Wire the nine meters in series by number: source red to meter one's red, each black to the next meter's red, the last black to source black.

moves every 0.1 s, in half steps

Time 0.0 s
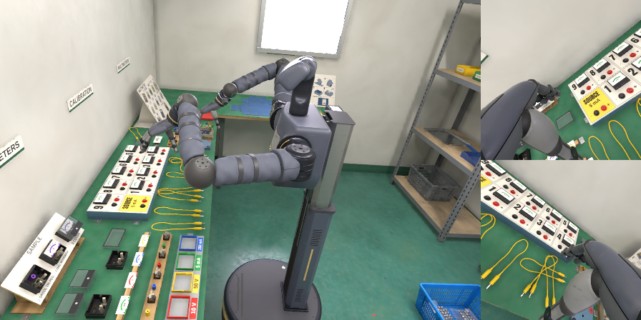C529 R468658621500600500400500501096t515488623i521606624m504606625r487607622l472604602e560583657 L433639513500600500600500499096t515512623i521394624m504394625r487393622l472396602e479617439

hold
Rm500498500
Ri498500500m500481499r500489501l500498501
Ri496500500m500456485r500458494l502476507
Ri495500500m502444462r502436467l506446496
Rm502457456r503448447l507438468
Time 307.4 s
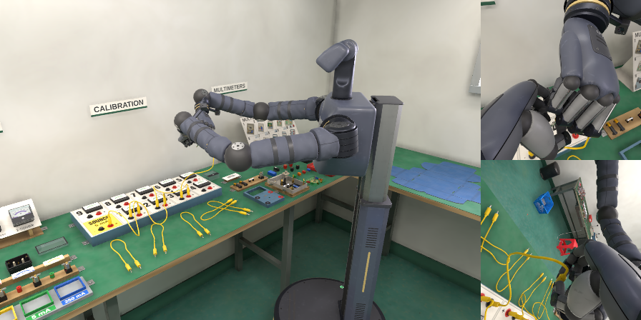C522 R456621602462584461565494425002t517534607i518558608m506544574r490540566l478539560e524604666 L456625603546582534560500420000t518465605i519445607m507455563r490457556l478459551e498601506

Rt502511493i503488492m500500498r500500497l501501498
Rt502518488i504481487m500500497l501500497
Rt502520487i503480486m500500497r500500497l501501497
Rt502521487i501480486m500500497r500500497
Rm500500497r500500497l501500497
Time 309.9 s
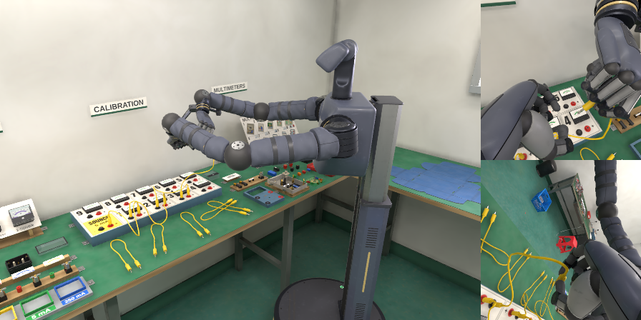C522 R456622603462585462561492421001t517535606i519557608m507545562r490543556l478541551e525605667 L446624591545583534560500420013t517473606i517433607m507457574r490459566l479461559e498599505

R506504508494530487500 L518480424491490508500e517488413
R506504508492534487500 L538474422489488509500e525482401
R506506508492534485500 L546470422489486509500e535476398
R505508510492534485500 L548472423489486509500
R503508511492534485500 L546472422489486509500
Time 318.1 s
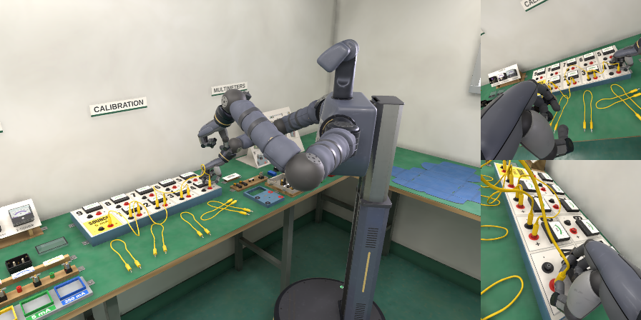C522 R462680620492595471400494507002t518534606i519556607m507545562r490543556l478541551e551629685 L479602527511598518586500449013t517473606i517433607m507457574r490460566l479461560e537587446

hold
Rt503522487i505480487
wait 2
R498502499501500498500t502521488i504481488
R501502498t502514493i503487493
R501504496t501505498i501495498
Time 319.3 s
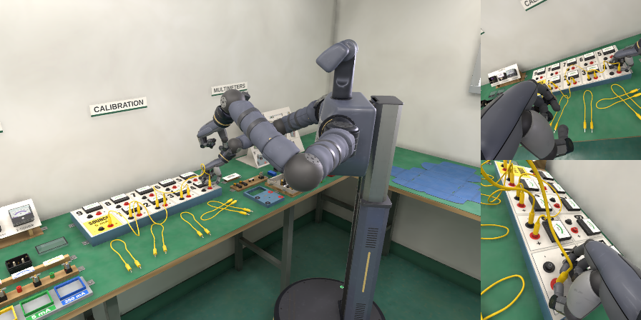C522 R462681619493595471400495506007t518530607i518560607m507545562r490543556l478541551e551630685 L478602527511598518586500449013t517473606i517433607m507457574r490460566l479461560e537587446

Rt500501499i500502500m500499504r500499502l500499502
R500496500m500498507r500498506l501497503
R499486502503500497500i499502501m500499509r500499505l501498505
R499476502506500494500r500499503l501499503
R499472502507500492500m500501505r500500502l500500502
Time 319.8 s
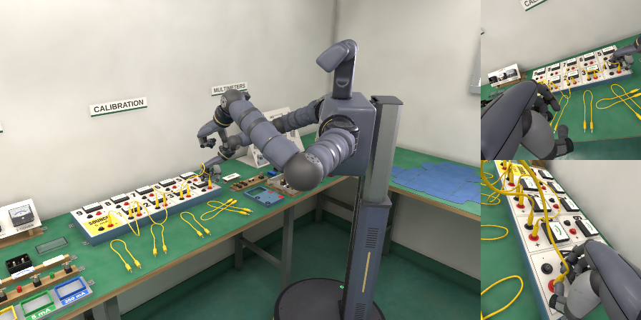C522 R462678620495596473400496506006t518531606i518562608m507543571r490541561l479539555e549628685 L478602527511598518586500449013t517473606i517433607m507457574r490460566l479461560e537587446

R499472502507500492500m500500502r500500502l500500502
R499482502m500500502r500500502
Rr500500502l501500502
Rr500500502l501500502
Rt499504500i500496500r500499503l501500502
Ri501495500
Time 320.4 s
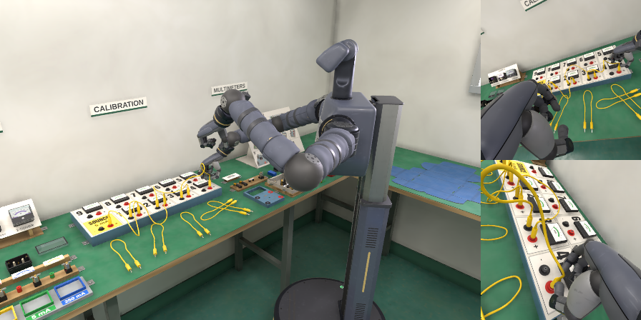C522 R462675620498597476400500506006t518532606i518562608m507543574r490541565l479539559e547626685 L478602527511598518586500449013t517473606i517433607m507457574r490460566l479461560e537587446

Rt500504500i501495500
Ri501495500
Rt500502500i500495500
Ri500495500
Rt500502500i501495499
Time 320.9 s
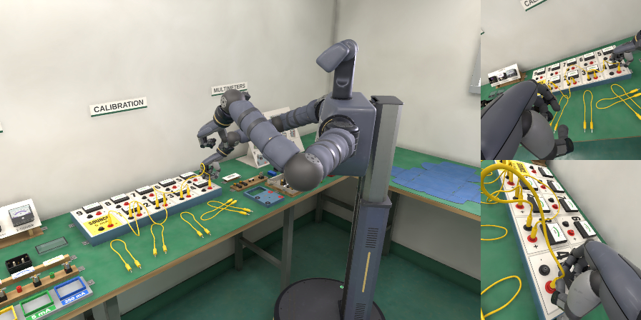C522 R462675620498597476400500506000t518537606i519554608m507543574r490540566l479539559e547626685 L478602527511598518586500449013t517473606i517433607m507457574r490460566l479461560e537587446

Rt500503500i500499499
Rt500499500i500498499
Rt500503498i501495497m500500499r500500498l500500499
Rm500500497r500500497l500500498
Rl500500497
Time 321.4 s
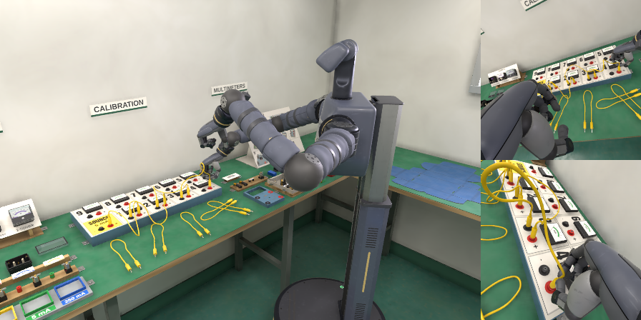C522 R462675620498597476400500506000t518537606i519553608m507543573r490540565l479539558e547626685 L478602527511598518586500449013t517473606i517433607m507457574r490460566l479461560e537587446

Rt500504498i501494497m500500497r500500497
Rm500500497r500500497l501501497
Rt501506497i501493496m500500497
Rm500500497r500500497l501501498
Rt500507496i501492495m500500497l500501498
R500506500t500508496m500500497r500501497
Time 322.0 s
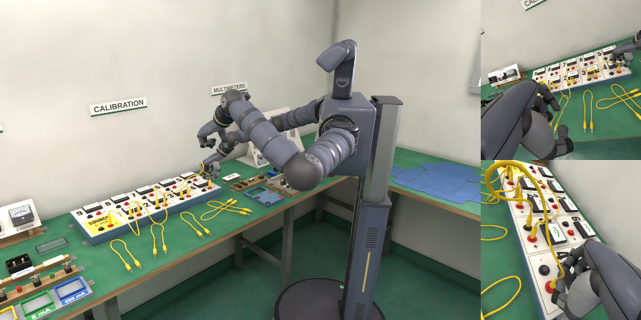C522 R462675620498597476400500506000t518537606i519553608m507543567r490540560l479540554e547626685 L478602527511598518586500449013t517473606i517433607m507457574r490460566l479461560e537587446

R500512500t501508496m500500497l500501498
R502518501m500501498r500501498l500501498
R502522501
R502528501
R503530499m500501499r500501499
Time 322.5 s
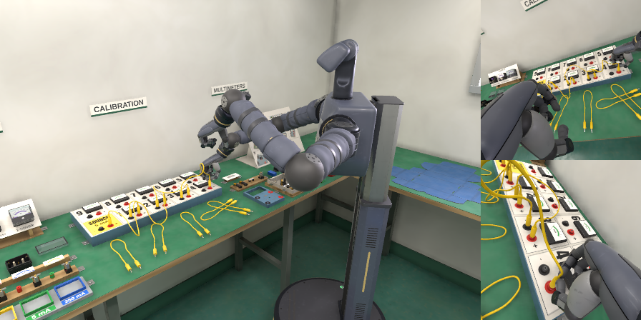C522 R462676620497597476400499507000t517536605i519552607m507544564r490541557l478541552e548626685 L479602527511598518586500449013t517473606i517433607m507457574r490460566l479461560e537587446

R503530497
R504536495
R504540495r500501499
R506544496
R505546497
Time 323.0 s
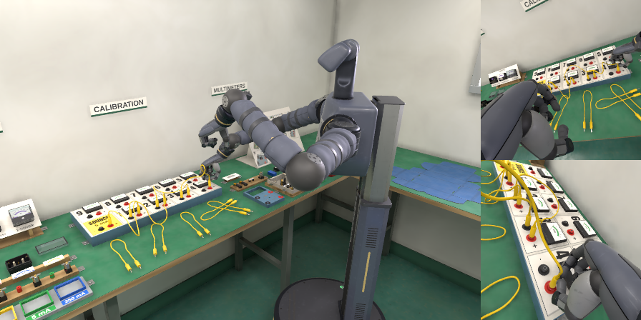C522 R461676620496597475400498507000t517536604i519553605m507545563r490542556l478541551e548627684 L479602527511598518586500449013t517473606i517433607m507457574r490460566l479461560e537587446

hold
hold
R503550497
R505556497
R506556496
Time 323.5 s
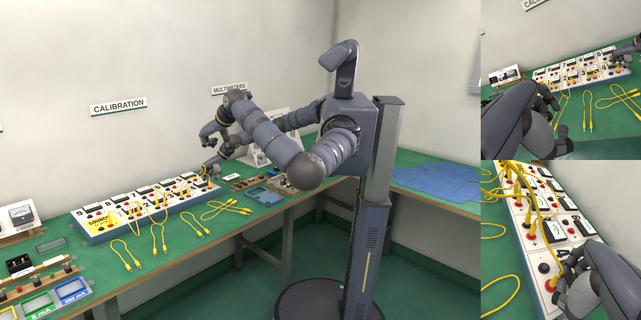C522 R462678621496597475400497507000t517536603i519553605m507545563r490542556l478541551e548628684 L480602527511598518586500449013t517473606i517433607m507457574r490460566l479461560e537587446

hold
hold
hold
hold
R502526492
R502504492t501506500i501493500e492492499
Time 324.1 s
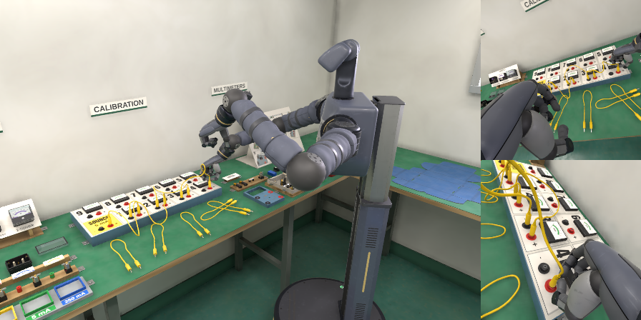C522 R462677621496597475400498507000t517536604i519553605m507545563r490542556l478541551e548628684 L479602527511598518586500449013t517473606i517433607m507457574r490460566l479461560e537587446

R501500492t500502499i500498499
Rt500499499i500501499
R502500492t501498498i500503498
R501496496t501496499i500504499
R500492506t500495501i499505500
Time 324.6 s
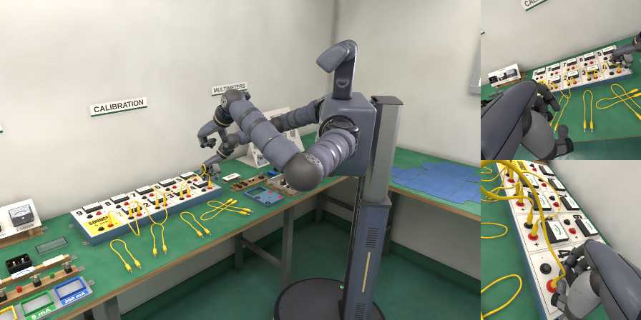C522 R462677620498597476400500506001t517534603i519555605m507545563r490542556l478541551e547626685 L478602527511598518586500449013t517473606i517433607m507457574r490460566l479461560e537587446

R500486519t500496502i499509502m500499505r500500503l500499501
R503468530t500497502m500500506r500499504l500498505 L499500502
R503446537t500498502i499506502m500500506r500500505l500499504
R502422532m499500506r500499504l500499503
R503406524t500499501i499502501r500500504l500500502
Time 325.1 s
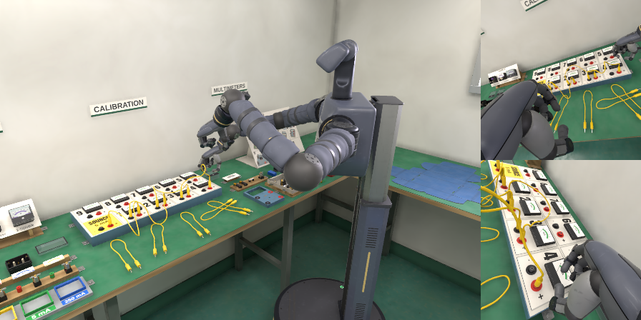C522 R462666627498597476400500507010t517529606i518564607m507545570r490542561l478540555e550621690 L478602527511598518586500449013t517473606i517433607m507457574r490460566l479461560e537587446

R505396518500498500500m500499504r500500502
R508394520503496499500r500500502l501500502e498448518
R515392518503490499500r500500502e502444520
R522392516502486501500l501500502e507450519
R527396515500484500500r500499501e509454518
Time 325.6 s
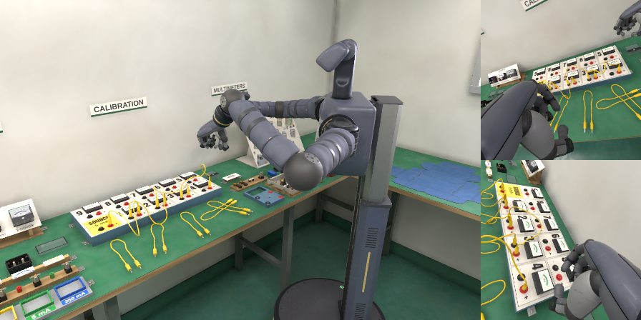C522 R465640632499597477400500502011t517529606i517566608m507544574r490541565l479540558e551608695 L478602527511598518586500449013t517473606i517433607m507457574r490460566l479461560e537587446

R532400517501484498500r500499501
R545410525503484499500l500500501
R559422532503486499500
R574434538500486500500
R581440543500486500500
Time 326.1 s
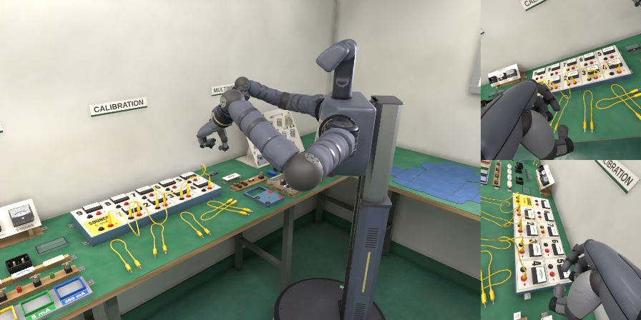C522 R479614639502598479401500487011t517528606i517566608m507544574r490541566l479540559e559598702 L478602527511598518586500449013t517473606i517433607m507457574r490460566l479461560e537587446

R581446543503488499500 L502500501
R574450538503488499500
R556462528501490498500
R536474520501494498500
R516488509
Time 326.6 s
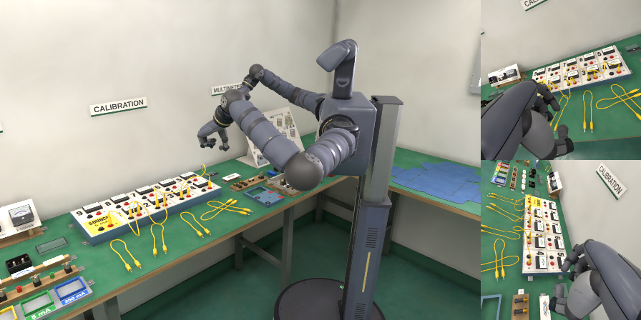C522 R496603648504598480403500477011t517528606i517566608m507544574r490541566l479540559e573593708 L478602527511598518586500449013t517473606i517433607m507457574r490460566l479461560e537587446

hold
hold
hold
hold
B500500497
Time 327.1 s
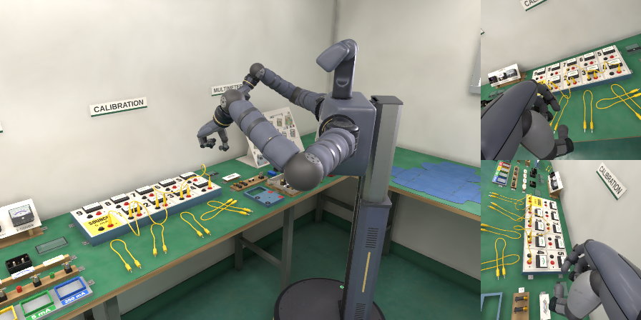C522 R497602648505598480403500477011t517528606i517566608m507544574r490541566l479540559e573593708 L478602527511598518586500449013t517473606i517433607m507457574r490460566l479461560e537587446

B500500487
B500500471
R503500503 B500500456
L500500506 B500500445
R503500505 B500500436
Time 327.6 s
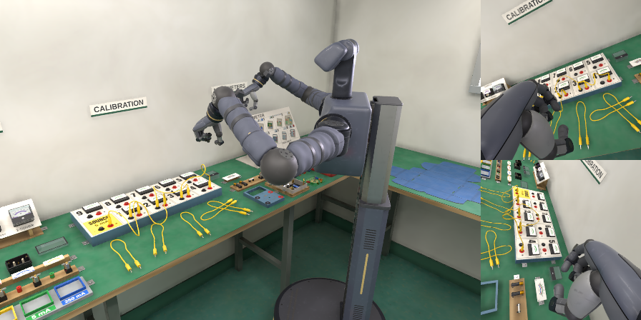C522 R509602663502598480400500491011t517528606i517566608m507544574r490541566l479540559e590593711 L473603546513598516578500437013t517473606i517433607m507457574r490460566l479461560e523587455

R501500503 L501500503500502500500 B500500429
B500500426
B500500426
B500500430
B500500436
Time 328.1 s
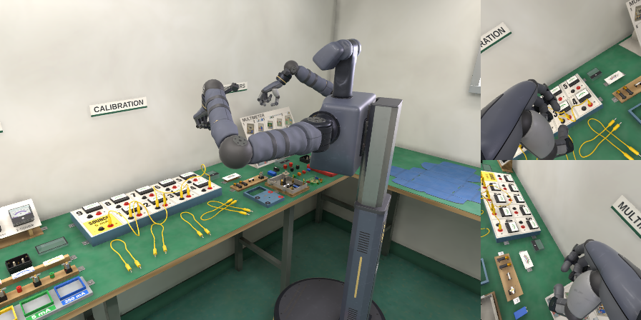C522 R537602685497598480402500518011t517528606i517566608m507544574r490541566l479540559e628593710 L472603582517598512558500419013t517473606i517433607m507457574r490460566l479461560e495587481

B500500445
B500500457
R499500497 B500500471
L499500496 B500500486
R497500497 L497500495500498500500
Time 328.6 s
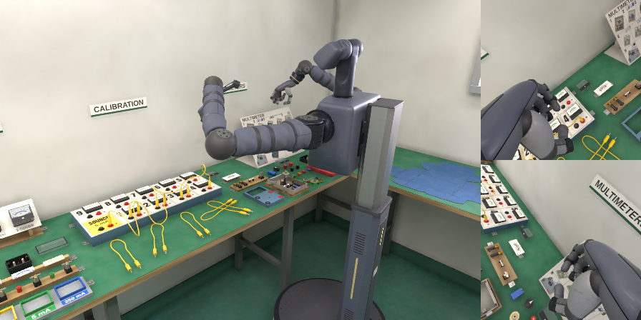C522 R551602692494598480404500529011t517528606i517566608m507544574r490541566l479540559e647593705 L474603597519598510548499412013t517473606i517433607m507457574r490460566l479461560e484587497

hold
hold
hold
hold
L496502492500494500500
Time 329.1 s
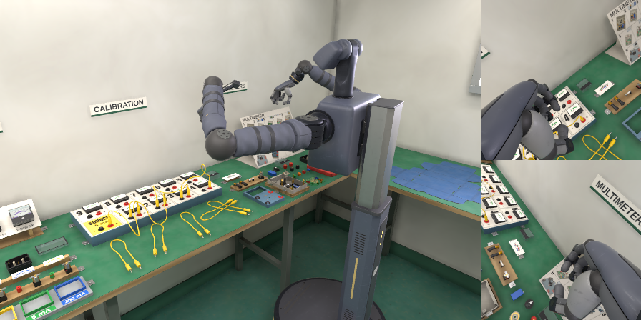C522 R550602692494598480404500529011t517528606i517566608m507544574r490541566l479540559e647593705 L474603597518598510549499413013t517473606i517433607m507457574r490460566l479461560e484587497

L490506480498488499500
L480512464498478499500
L473514454496470499500
L468516448496466501500
L467518445496464501500
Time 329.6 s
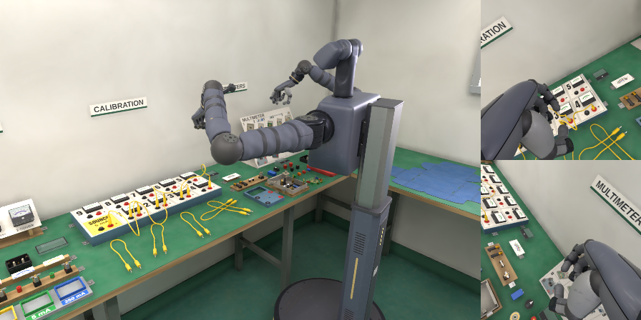C522 R550602692494598480404500529011t517528606i517566608m507544574r490541566l479540559e647593705 L468606587517598511566497425013t517473606i517433607m507457574r490460566l479461560e489588489

L468520443496462501500
L468518443496462499500
L468518443496464499500
L466518443494464500500
L465520445494464500500
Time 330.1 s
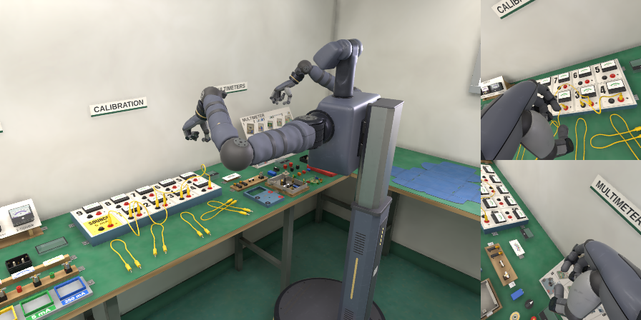C522 R550602692494598480404500529011t517528606i517566608m507544574r490541566l479540559e647593705 L458611570512598512589494455013t517473606i517433607m507457574r490460566l479461560e496588480

L467518445496462501500
L468518443496462501500
L468518443496464501500
L467518445496464499500
L465518445494462498500
